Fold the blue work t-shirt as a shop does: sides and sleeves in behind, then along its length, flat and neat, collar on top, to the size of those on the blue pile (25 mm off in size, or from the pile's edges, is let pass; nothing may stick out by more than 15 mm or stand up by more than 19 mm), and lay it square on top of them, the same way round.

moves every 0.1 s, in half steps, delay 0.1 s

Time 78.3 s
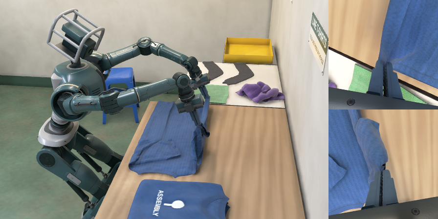C527 R534717639534594494592466483002e445678620 L556744759542591492411542516004e472681806

hold
hold
hold
hold
hold
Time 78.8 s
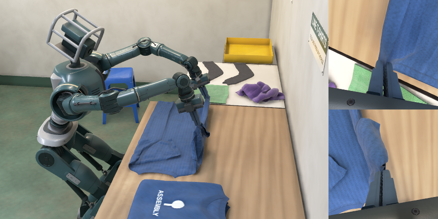C527 R534717639534594494592466483002e445678620 L556744760542591492411542516004e471682806

R500500500
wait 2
R492500500500500498500 L498500500500500498500
R482500500 L496500499
R473500500499500496500 L494500499499500496500
R469502501499500496500 L493502497499500494500
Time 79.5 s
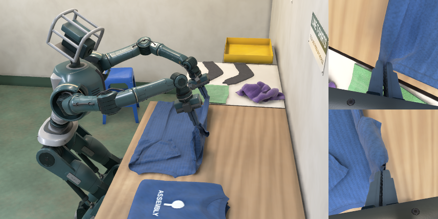C527 R532717639535594494592465483002e443678619 L555744759542590492411543516004e471681806

R467504501499500496500 L493502497499500494500
R467504501499502496500 L493502497499500494500
R466506501499502494500 L493502497499500494500
R464506504499500494500 L492504500499500494500
R462508504499500494500 L491502498499502494500
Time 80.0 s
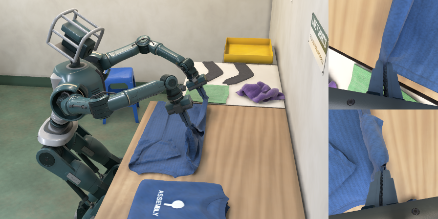C527 R523718640539592492590460483002e436678611 L554744759547588491414548516004e470680809

R460510507501500494500 L491502498499502494500
R460512507499500494500 L492504500499500494500
R460516507499500494500 L492504502498500492500
R461520509498500492500 L490506502500500492500
R461524509498500492500 L490506500498500492500
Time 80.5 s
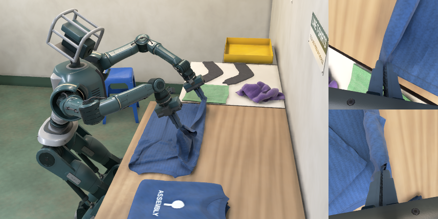C527 R513722641544589492588455484002e427681605 L551745759552585490417553516004e468679812

R462526506498500492500 L490506500498500492500
R464528506499500494500 L490504502499500494500
R464530506499500494500e470508484 L490506502499500494500
R467530507498500492500e472510486 L490506502498500492500e495506515
R469530507498500492500 L490508502498500492500e496512517
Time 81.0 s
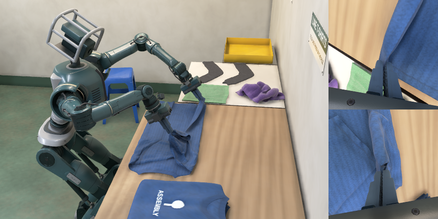C527 R503729643550586490584449484002e419684599 L549747759557581489420558515004e466678816

R471534506498500492500 L490508502499500494500e496514517
R472536504499500494500 L492508502499500494500
R475534506499500494500 L492508502499500494500
R479532505499500494500 L494508501499500494500
R480534504499500494500 L496510501499500494500
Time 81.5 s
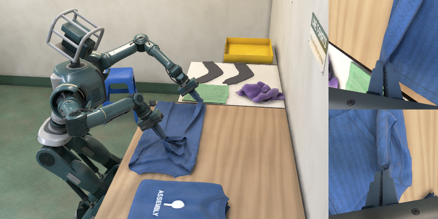C527 R496737644556582489581443485002e414689596 L546749759562578488424563515004e465681819

R484534501 L496510501499500494500
R486532501499500496500 L496510501
R486530503501502496500 L497508503499500496500
R488530503499502496500 L496508501
R490528502499500496500 L498508500501500496500
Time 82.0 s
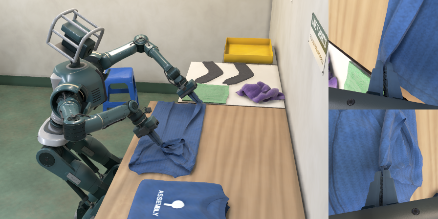C527 R492746645559580489578440485002e411693595 L545751760565575487426566514004e465682821

R492522502 L498506500
R494512501 L498504500
hold
R500502500
hold
hold
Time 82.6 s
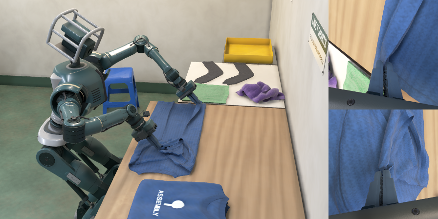C527 R491750645560579489578439485002e410695594 L545753760566574488427567515004e465683821

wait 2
R498500498
R494502499 L498500500
R492502500 L498502500
R490502502500500502500 L498502500
R488502503 L496502501
R486502501500500502500
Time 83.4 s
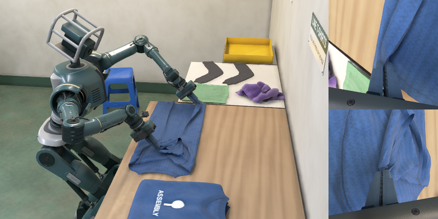C527 R489750645560579489578439485002e409695594 L545753760566574488427567515004e465683822

R488504501500500502500 L496500501
R490504500501500504500
R490502500 L498500502
R492500502 L498500502
R494500501
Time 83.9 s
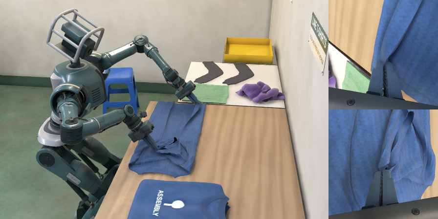C527 R486751646558581489579441485002e407696594 L544753760566575488427567515004e464683822

hold
hold
hold
hold
R500500500500500500516 L498500500500500498514
R498498500 L496498501
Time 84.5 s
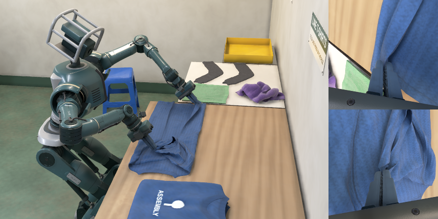C527 R486751646558581489579441485002e407696593 L544753760566574488427567515005e464683822

hold
L498500498500500502500
R494500501501500504500 L490500500501500504500
R488500503502500508500 L480500502501500506500
R482500504503500512500 L473500506500500508500
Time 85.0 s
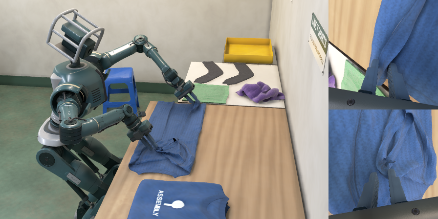C527 R484751646556582490580443485018e407696593 L542753760565575488426566515018e464683823

R480500504501500514500 L471500506502500510500
R480500504501500516500 L471498506503500512500
R478500503504500518500e503486503 L470498504503500514503
R477498505504500518500 L470496504504500518500
R475496506504500520503 L470490504504500520500
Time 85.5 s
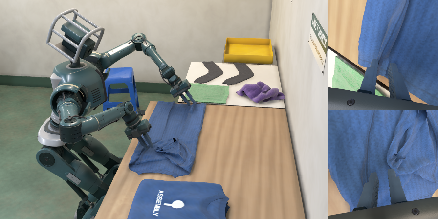C527 R479751647545589491587455483018e407694594 L534753762557582489420558516021e461681825

R473492506505500521500 L471486506505500521500
R474486504505500521504 L473484506505500521504
R482480504504502520500 L475482506503500522500
R490478502504504520503 L478480503503502522500
R496478501504506520500 L480476504504502520500
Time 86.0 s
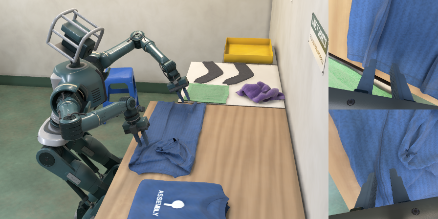C527 R473747648528596495594472481026e408692594 L527748763540591492410541517025e460678825

R500476500504510518503 L482474504504500520505
R500474500504510518500 L482472504504500520500
R500472500506510517503 L485472505504500520503
R500472500505510515500 L487470505504500518500
R500472500503510514500 L491468504503500516500
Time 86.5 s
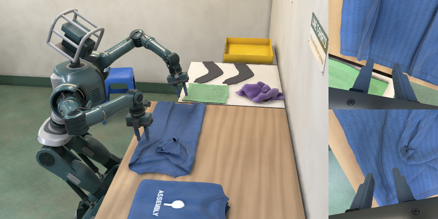C527 R473740648512599497595488472032e413688596 L523741765524597495405524518033e460675823

R500474500503508512500 L493470504503500514500
R500474500503506512504 L495472503503500514503
R500476500504506509500 L497476503503500512500
R500480500504506507500 L497478503502500510500
R500488500501504506500 L498486502
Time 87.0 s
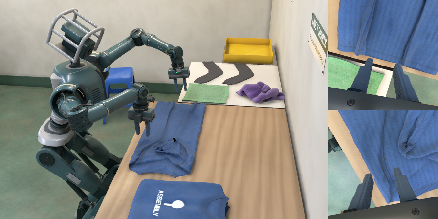C527 R473734648502600500594498465036e416685598 L521734765512599498402512519036e461673821

hold
hold
hold
R510502498500506500500 L505502497500494500500
R520502498500512500500 L511502495500486502500
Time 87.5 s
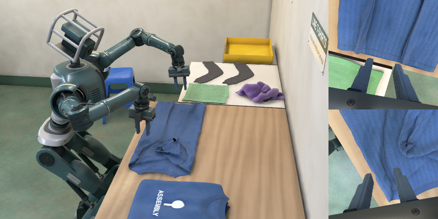C527 R473733648500600500593500464036e417684598 L521733765511599498402511518036e461672820

R526502498500516500500 L515502493498480502500
R528500498500520500503e517488511 L516502490498478502503
R530500498500522500500 L518502490498476502500
R534500497500524500504 L520502489501474504500
R536502496500526500500 L520502489499472504500
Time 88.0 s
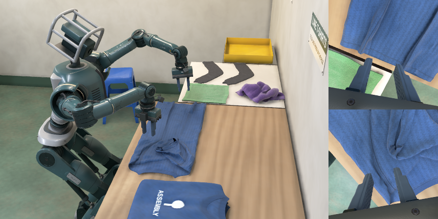C527 R480733648500600500586500449036e421682601 L525733763509600499400509499039e464672815

R536502498500526500504 L520504489498470502500
R538502498500528500500 L521506491498468502500
R540502497500530500500 L522506489499466504503
R542502495500532500500 L524508489499464504500
R540504495500532500503 L524510489499464504500
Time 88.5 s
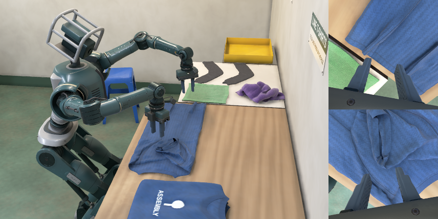C527 R490733647499600500570500428043e427681605 L531734760506600500405505471042e468674808

R540504497500534500500 L522510489499464504500
R542504497500534500500 L522510487499462504500
R542504497500534500500 L520512489499462504500e511506465
R540506497500534498504 L520512489498462502503
R538506498500534498500 L520512489498462502500
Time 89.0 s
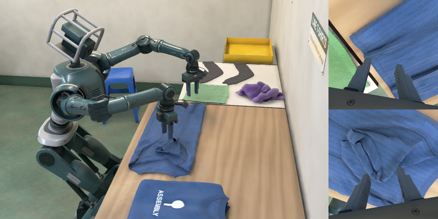C527 R501734646499600500545500411049e434681610 L536737758502600500420502441042e471676799

R538506496500534500500e523494522 L518512490499462504500
R538506496500532500500 L517512492501462504500
R538508496500532500503 L517514492500464502503
R538514498500532500500 L517516492500466500500
R538518496500532500500 L517516492500466500500
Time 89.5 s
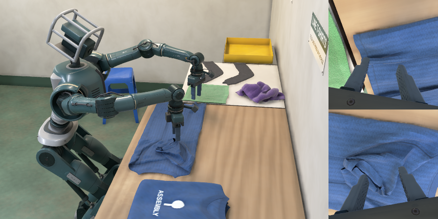C527 R511736645500600500516500401053e441680615 L541740755500600500444500417048e474680791

R534522497500530500500 L515518493500468500500
R530526498500528500500 L513518493500468500500
R524528499500526500500 L509522494500470500500
R518530498500522500503 L507524496500474500503
R512532497500520500500 L505526497500476500500
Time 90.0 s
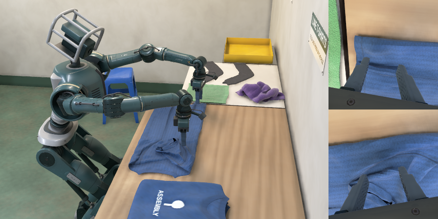C527 R519742644500600500491500400053e447683621 L544745754500600500470500405048e476685786

R506536499500516500500 L503528497500480500500
R502544500500510500500 L502536500500488500500
R500550500 L500542502
R494534501 L497532503
R486512503 L494512501
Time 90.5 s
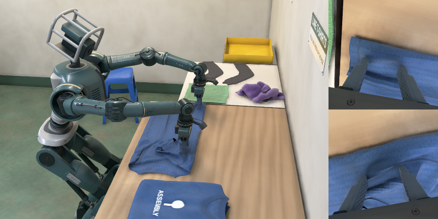C527 R520753644499600500481500402056e449688622 L545754753500600500481500402051e477689785

R480498504 L490500502
R479498505500500498497 L490500500
R477498505 L488500503
R475498506 L488500503
R473498506 L486500503
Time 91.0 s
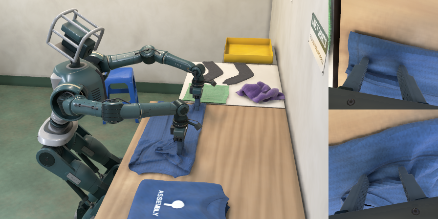C527 R515754645501600500481500402053e446687618 L542755754500600500481500402051e476688788

R471500506 L486502501
R468500505e482488485 L484500503
R466500505500500502503 L484500503
R465498508 L484500503500500500497
R465500508 L484502501
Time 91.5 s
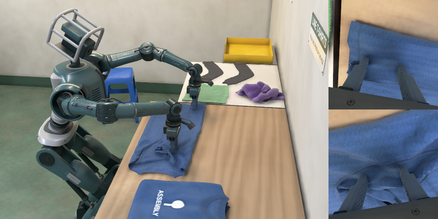C527 R507753647500600500481500402056e441685614 L538755755500600500481500402050e475685793

R465498508500500500497 L482500502
R463498508 L482500504
R461500509 L482500504
R461500509 L482500504
R463500508 L482500504500500500503
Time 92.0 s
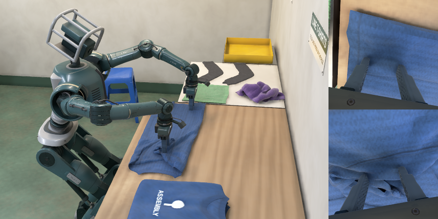C527 R497753649500600500481500402053e435685609 L534756755500600500481500402048e474683797

R463500508 L482500504
R463500508500500500503 L482500504
R465500508 L482500504
R467498507 L484500501e493486508
R467500507500500502497 L484500503
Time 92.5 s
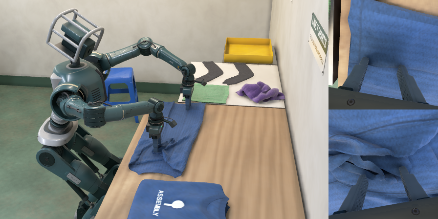C527 R488753651501600500481500402056e430685605 L529756756500600500481500402051e472680801

R467500507 L484500503
R469500507 L486500503e497502515
R470498504 L488500503e497506515
R472498504e484494493 L488500503e497508515
R476500503 L488498503e497504513
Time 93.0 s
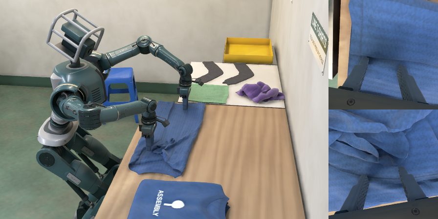C527 R479753652500600500481500402053e425685602 L526756757500600500481500402051e471679804

R479500505500500500503 L488500501
R480500504 L490500502
R484498503 L492500502
R490500502
R496500501
